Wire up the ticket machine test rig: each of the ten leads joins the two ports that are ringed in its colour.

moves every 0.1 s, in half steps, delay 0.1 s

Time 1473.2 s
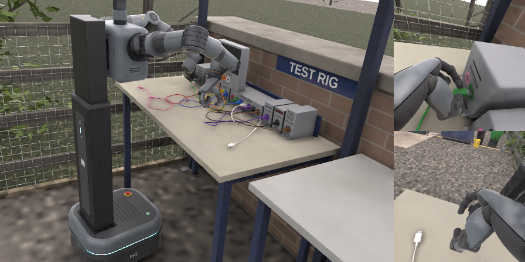C525 R531647633533588466412515454018t517523608i526571609m506544575r487540567e506566594 L514674830560571538561491421003t515468608i525443611m506454563r486457557e439579786

L502500502
L504500502
L504502502
L504502502502500500500
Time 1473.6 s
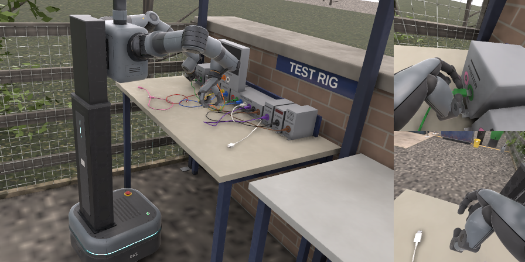C525 R531647633533588466412515454018t517523608i526571609m506544575r487540567e506566594 L515674830559571537560492420003t515468608i525443611m506454563r486457557e439579786

L504500500506500503500t503491496i499510494
L506500501508500505500t504489495i499511493
L506500503496500500500t504488495i499512492
L506500505485500492500t504487494i499513491
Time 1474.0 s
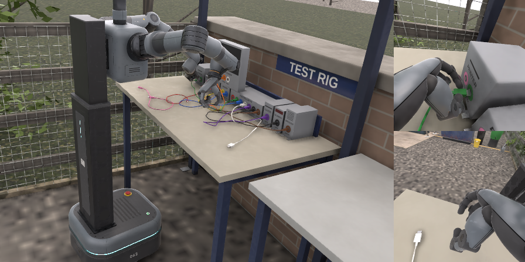C525 R531647633533588466412515454018t517523608i526571609m506544575r487540567e506566594 L515674830558572538560494420003t514468608i525443611m506454563r486457557e440580785

L506500505492500495500t505485493i499515490
L508500503504500500500t505484493i499516490
L508500503506500503500
hold
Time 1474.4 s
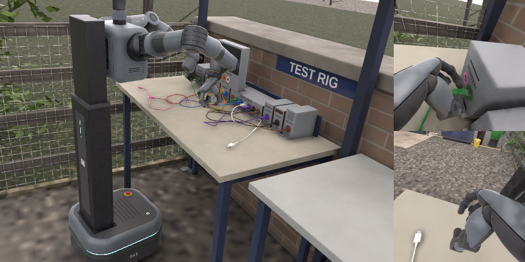C525 R530647633533588466412515454018t517523608i526571609m506544575r487540567e506566594 L515674831559572537560492420003t514468608i525443611m506454563r486457557e440580786

hold
hold
hold
hold
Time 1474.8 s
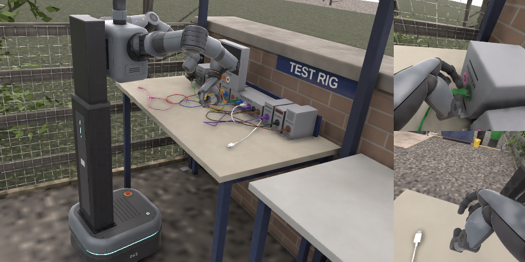C525 R530647633533588466412515454018t517523608i526571609m506544575r487540567e506566594 L515674831559571537560492420003t514468608i525443611m506454563r486457556e440580786

hold
hold
hold
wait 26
L506502501494500497500
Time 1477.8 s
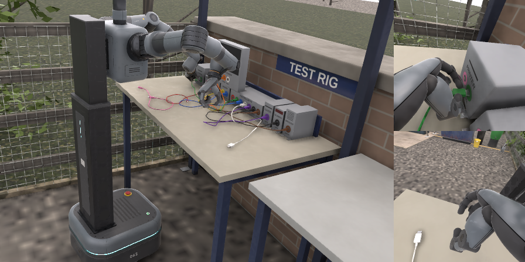C525 R530647633533588466412515454018t517523608i526571609m506544575r487540567e506566594 L515674831559571537560492420003t514468608i525443611m506454563r486457556e440580785

L508502501489500495500t507478488i499521484
L510500501490502495500t508474484i498525479
L510500501t508473484
L512498501504500502500i498526479
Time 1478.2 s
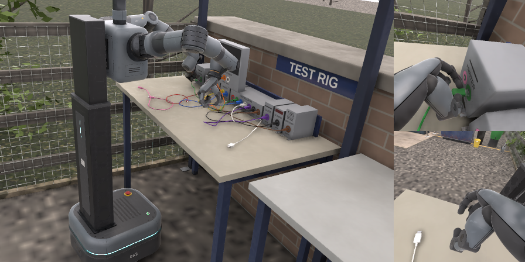C525 R530647633533588466412515454018t517523608i526571609m506544575r487540567e506566594 L516674831561572533560486421002t513467608i525443611m506454563r486457556e438579787

L512498503513500505500
L511500505517502508500
L511504505515500508500
L511504505506500503500
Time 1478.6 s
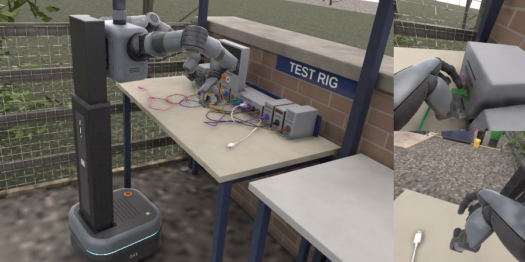C525 R530647632533588466412515454018t517523608i526571609m506544575r487540567e506566594 L516674831557571541560497420002t512466607i525442611m506454563r486457557e442581784

L512504503496500498500
L514504504489500495500
L516502504487500493500
L516502504494502497500
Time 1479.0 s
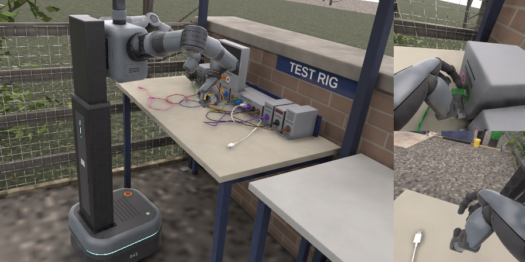C525 R530647633533588466412515454018t517523608i526571609m506544575r487540567e506566594 L517674831559571537560491421001t511466607i525442611m506454563r486457557e440581785

L518502504502502500500
hold
L518502504
hold
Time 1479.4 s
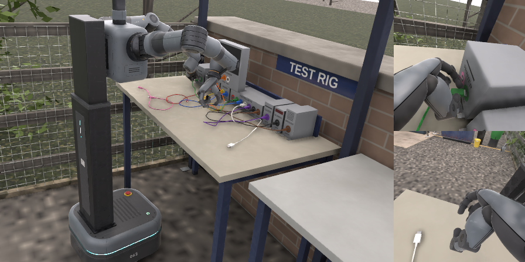C525 R530647633533588466412515454018t517523608i526571609m506544575r487540567e506566594 L517674831559571538560492421001t511466607i525442611m506454563r486457557e441581785

hold
L514502504
hold
hold
hold
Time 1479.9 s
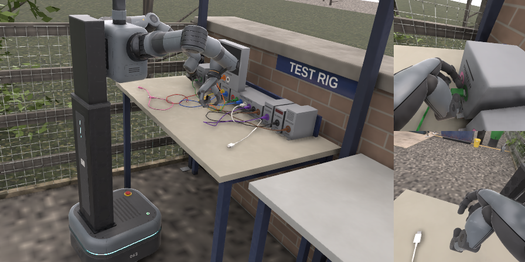C525 R530647633533588466412515454018t517523608i526571609m506544575r487540567e506566594 L517674832559571537560492420001t510466607i525442611m506454563r486457557e441581785

hold
hold
hold
L506502499
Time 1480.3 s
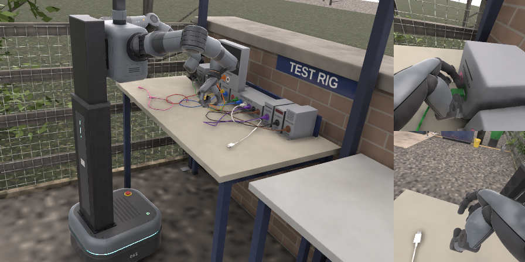C525 R530647632533588466412515454018t517523608i526571609m506544575r487540567e506566594 L518674832559571538560492420001t511466607i525442611m506454563r486457556e441581785

L502502496t510476487i498525481
L500504496t509478488i498524482
L499504494t509479489i498523483
Lt508485492i499516488m500501503r500501502
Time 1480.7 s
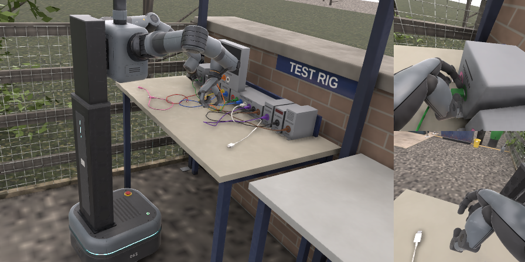C525 R531647633533588466412515454018t517523608i526571609m506544575r487540567e505566594 L518674831560571538560492420001t511466608i525442612m506454563r486457557e441581785

L498504496t507497498i500504494m500500506r500503506
L496504496500500502500t505505500i501495497m500501509r500501507
R500500500 Lt505507501i501494498m500500506r500501509
Lt503506500i500494499m500500505r500500507
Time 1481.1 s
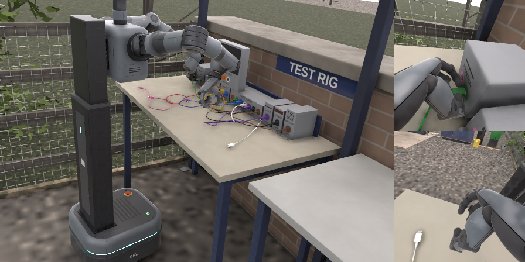C525 R531647633533588466412515454018t517523608i526571609m506544575r487540567e505566594 L517674831559571538560492420004t516468607i525439609m506456571r487459563e441581785

Lt501503500m500501503r500501506
Li500499500m500501502
hold
Lt500499500
L502500500i500501500r500499500
